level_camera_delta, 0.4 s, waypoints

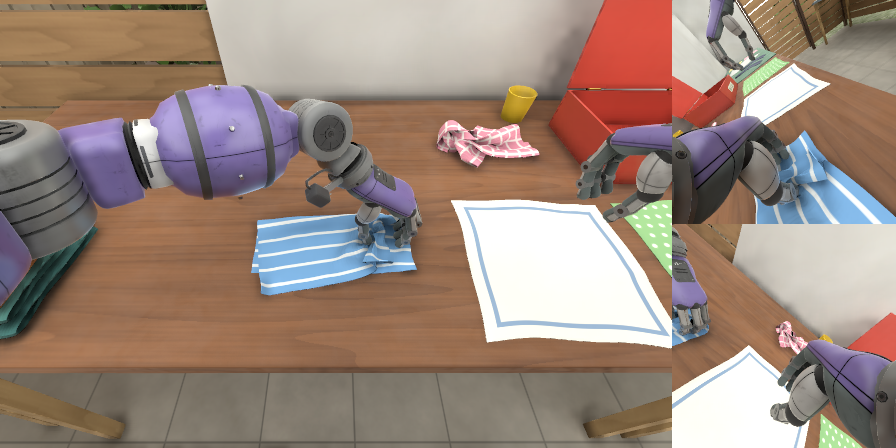R 352 295 300, 0 100 0, -17 1 99, 27, tips 15 26 125, 21 68 126, 4 68 125, -12 68 121. L 80 412 329, -1 100 0, -100 -1 0, 37, tips 15 -21 124, 21 -73 125, 4 -72 125, -13 -73 122. Base. Head 0 49. Camera 428, 0 75 66, 100 0 0

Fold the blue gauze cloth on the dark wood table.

R500500500500500500501t500500500i500501500m500499500r500499500 L507458492500500499499t500499500i500500500m501500500r500500500 B500500500
